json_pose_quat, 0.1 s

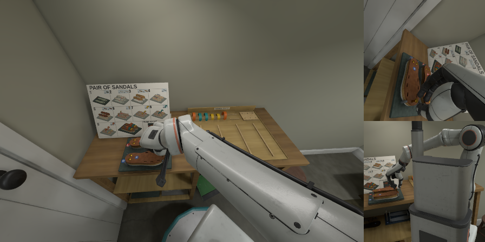R 144 470 899, 29 6 -95, -30 95 -3, 13, tips 21 49 176, 33 84 178, 9 84 178, -14 56 92, -31 56 84. Base. Head 43 46. Camera -2 212 1386, 51 47 -72, 68 -73 0
{"arm": {"position": [0.144, 0.470, 0.899], "rotation": [0.151, -0.151, 0.977, 0.007], "gripper": 0.013, "thumb": [0.021, 0.049, 0.176], "index": [0.033, 0.084, 0.178], "middle": [0.009, 0.084, 0.178], "ring": [-0.014, 0.056, 0.092], "little": [-0.031, 0.056, 0.084]}, "base": [0.000, 0.000, 0.000], "head": [0.750, 0.804]}

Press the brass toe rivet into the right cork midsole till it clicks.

{"arm": {"thumb": [0.020, 0.050, 0.176], "ring": [-0.014, 0.057, 0.093], "little": [-0.030, 0.056, 0.084]}}
